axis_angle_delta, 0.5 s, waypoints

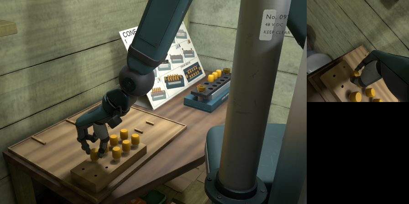R 190 465 70, 0 0 -100, 30 95 0, 8, tips 15 30 124, 15 62 125, 6 43 73. Base. Camera -421 262 515, 89 8 -44, 10 -100 1

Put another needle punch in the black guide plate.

position: 0.1 -0.1 3.8; rotation: 0.02 0.80 0.60 0.1; gripper: 0.0; thumb: 0.1 1.4 -0.4; index: 0.2 -1.3 -0.4; middle: 0.1 0.0 -0.6
base: 0.0 0.0 -0.1
